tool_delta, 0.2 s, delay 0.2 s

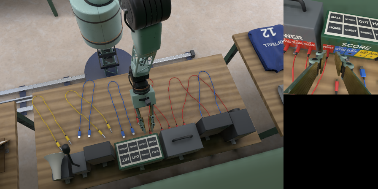R 62 1216 305, 16 76 -63, -97 -1 -25, 29. Base. Camera 1302, 2 92 38, 100 -2 0

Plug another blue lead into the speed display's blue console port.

R476569481505500495500 B500500500
